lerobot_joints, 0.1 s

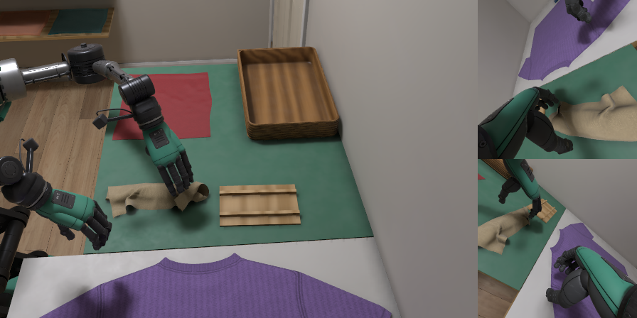R joints 123 77 -75 140 80 -89 63, 450 -206 112, -1 0 -100, 100 -1 -1, 44, tips 15 17 124, 21 76 126, 4 76 126, -13 77 121, -27 78 109. L joints 108 27 -72 91 81 -75 -5, 602 -7 72, 10 15 -98, -43 90 9, 80, tips 15 1 124, 21 -94 125, 4 -94 125, -12 -94 122, -28 -95 107. Torso joints 91. Base. Camera 734 -894 937, 3 74 -68, 100 -5 0
{"right_j1.pos": 123.1, "right_j2.pos": 76.8, "right_j3.pos": -74.7, "right_j4.pos": 140.2, "right_j5.pos": 80.3, "right_j6.pos": -89.0, "right_j7.pos": 63.2, "right_grip.pos": 45, "right_thumb_x.pos": 14.9, "right_thumb_y.pos": 17.5, "right_thumb_z.pos": 124.3, "right_index_x.pos": 20.8, "right_index_y.pos": 75.9, "right_index_z.pos": 125.7, "right_middle_x.pos": 4.3, "right_middle_y.pos": 76.3, "right_middle_z.pos": 125.5, "right_ring_x.pos": -12.8, "right_ring_y.pos": 76.9, "right_ring_z.pos": 121.3, "right_little_x.pos": -27.3, "right_little_y.pos": 78.3, "right_little_z.pos": 109.4, "left_j1.pos": 108.0, "left_j2.pos": 27.3, "left_j3.pos": -71.8, "left_j4.pos": 91.0, "left_j5.pos": 81.2, "left_j6.pos": -75.0, "left_j7.pos": -4.7, "left_grip.pos": 83, "left_thumb_x.pos": 14.9, "left_thumb_y.pos": 0.6, "left_thumb_z.pos": 124.5, "left_index_x.pos": 20.7, "left_index_y.pos": -94.0, "left_index_z.pos": 125.4, "left_middle_x.pos": 4.1, "left_middle_y.pos": -94.0, "left_middle_z.pos": 124.9, "left_ring_x.pos": -12.5, "left_ring_y.pos": -94.4, "left_ring_z.pos": 121.6, "left_little_x.pos": -27.7, "left_little_y.pos": -94.9, "left_little_z.pos": 106.8, "t1.pos": 90.8, "forward.pos": 0.0, "left.pos": 0.0, "turn_left.pos": 0.0}

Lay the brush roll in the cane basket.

{"right_j1.pos": 123.1, "right_j2.pos": 76.8, "right_j3.pos": -74.7, "right_j4.pos": 140.2, "right_j5.pos": 80.3, "right_j6.pos": -89.0, "right_j7.pos": 63.2, "right_grip.pos": 45, "right_thumb_x.pos": 15.0, "right_thumb_y.pos": 17.3, "right_thumb_z.pos": 124.3, "right_index_x.pos": 20.8, "right_index_y.pos": 75.6, "right_index_z.pos": 125.6, "right_middle_x.pos": 4.3, "right_middle_y.pos": 76.3, "right_middle_z.pos": 125.5, "right_ring_x.pos": -12.8, "right_ring_y.pos": 77.0, "right_ring_z.pos": 121.3, "right_little_x.pos": -27.2, "right_little_y.pos": 78.5, "right_little_z.pos": 109.4, "left_j1.pos": 105.5, "left_j2.pos": 28.2, "left_j3.pos": -68.7, "left_j4.pos": 88.6, "left_j5.pos": 88.9, "left_j6.pos": -76.0, "left_j7.pos": -16.5, "left_grip.pos": 83, "left_thumb_x.pos": 15.0, "left_thumb_y.pos": 0.5, "left_thumb_z.pos": 124.5, "left_index_x.pos": 20.7, "left_index_y.pos": -94.2, "left_index_z.pos": 125.3, "left_middle_x.pos": 4.1, "left_middle_y.pos": -94.2, "left_middle_z.pos": 124.9, "left_ring_x.pos": -12.4, "left_ring_y.pos": -94.6, "left_ring_z.pos": 121.6, "left_little_x.pos": -27.6, "left_little_y.pos": -95.1, "left_little_z.pos": 106.7, "t1.pos": 90.8, "forward.pos": 0.1, "left.pos": 0.0, "turn_left.pos": 0.0}
